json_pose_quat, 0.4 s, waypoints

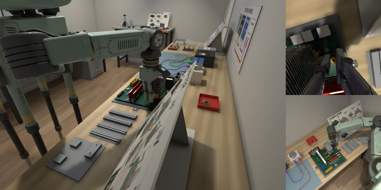R 637 79 58, 0 4 -100, -28 -96 -4, 11. Base. Camera 823 -479 410, -32 80 -51, 93 37 1
{"arm": {"position": [0.637, 0.079, 0.058], "rotation": [0.022, -0.990, 0.141, 0.003], "gripper": 0.011}, "base": [0.000, 0.000, 0.000]}

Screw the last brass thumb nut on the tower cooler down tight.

{"arm": {"position": [0.638, 0.077, 0.058], "rotation": [0.021, -0.840, 0.542, 0.014], "gripper": 0.008}, "base": [-0.001, 0.000, -0.001]}
